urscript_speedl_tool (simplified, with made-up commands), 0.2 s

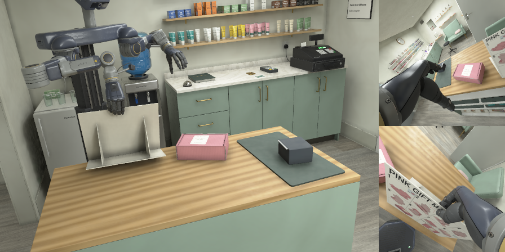R -350 422 1368, -10 96 24, 34 26 -90, 0, tips 16 39 124, 21 50 126, 4 50 125, -13 49 122, -27 48 109. L -99 317 1721, 18 94 -29, -50 34 79, 96, tips 15 12 123, 21 -104 125, 4 -106 126, -13 -106 121, -27 -101 104. Base. Camera 1555, -3 35 93, 100 8 0

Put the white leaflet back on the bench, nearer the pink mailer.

right: speedl(in_tool([0.008, 0.048, 0.054, 0.04, 0.01, 0.00]), a=5)
right: rq_move(255)
right: set_thumb([0.000, 0.000, 0.000])
right: set_index([0.000, 0.000, 0.000])
right: set_middle([0.000, 0.000, 0.000])
right: set_ring([0.000, 0.000, 0.000])
right: set_little([0.000, 0.000, 0.000])
left: speedl(in_tool([0.000, 0.000, 0.000, 0.00, 0.00, 0.00]), a=5)
left: rq_move(0)
left: set_thumb([0.000, 0.000, 0.000])
left: set_index([0.000, 0.000, 0.000])
left: set_middle([0.000, 0.000, 0.000])
left: set_ring([0.000, 0.000, 0.000])
left: set_little([0.000, 0.000, 0.000])
set_base([0.000, 0.000, 0.00])
